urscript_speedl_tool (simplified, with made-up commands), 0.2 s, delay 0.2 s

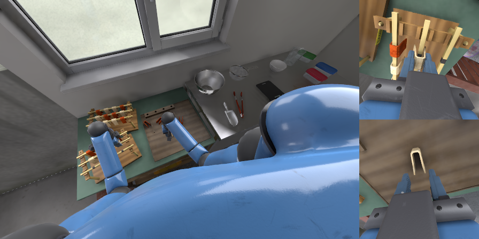R -67 809 351, 0 100 1, 97 0 24, 43. L -384 720 251, -4 100 6, 56 7 -82, 23. Base. Camera 877, 0 86 50, 100 0 0

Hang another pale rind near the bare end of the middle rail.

right: speedl(in_tool([0.001, -0.002, 0.056, -0.01, -0.01, 0.00]), a=5)
right: rq_move(139)
left: speedl(in_tool([0.003, 0.003, 0.026, -0.06, -0.03, 0.01]), a=5)
left: rq_move(198)
set_base([0.000, 0.000, 0.00])
